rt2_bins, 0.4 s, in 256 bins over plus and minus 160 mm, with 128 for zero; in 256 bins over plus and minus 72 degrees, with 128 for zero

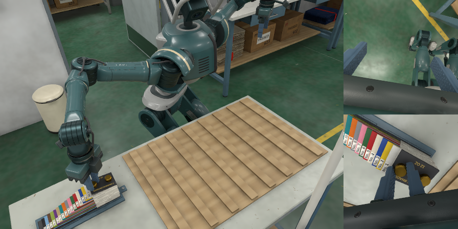R 31 -694 900, -1 -1 -100, -18 98 -1, 21. L 273 359 1014, 0 1 -100, 1 -100 -1, 110. Base. Camera 518 -1000 1570, -40 66 -63, 88 47 -6

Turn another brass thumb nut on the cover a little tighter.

0 128 128 128 128 127 59 254 128 128 128 128 128 128 0 128 128 128
